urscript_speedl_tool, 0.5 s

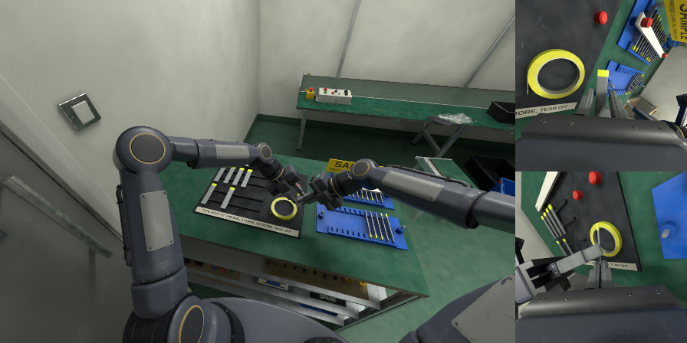R 152 529 395, -65 75 16, 61 63 -47, 2. L 145 543 423, 65 75 -15, 76 -63 13, 29. Base. Camera 636, 0 70 72, 100 0 0

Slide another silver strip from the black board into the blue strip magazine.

speedl(in_tool([0.018, 0.059, -0.024, -0.12, 0.09, -0.08]), a=5) # right
rq_move(255) # right
speedl(in_tool([0.035, -0.030, -0.049, 0.11, 0.11, 0.10]), a=5) # left
rq_move(193) # left
set_base([0.000, 0.000, 0.000])
